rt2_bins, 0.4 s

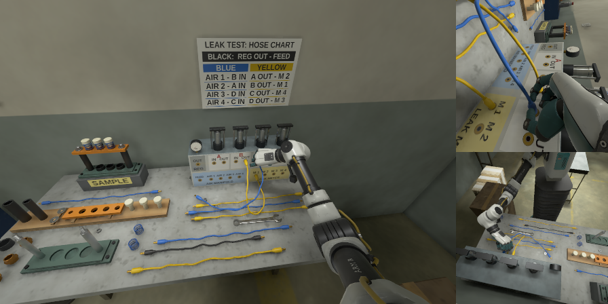R 628 -421 989, 69 -15 -71, 26 97 5, 3, tips 17 32 106, 22 57 107, 7 44 71, -10 40 64, -21 39 57. Base. Head -22 33. Camera 84 -39 1498, 76 -31 -56, -38 -93 0

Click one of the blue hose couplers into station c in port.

0 128 128 128 128 128 128 255 128 130 126 129 126 126 128 128 124 128 128 124 129 129 126 128 128 128 128 128
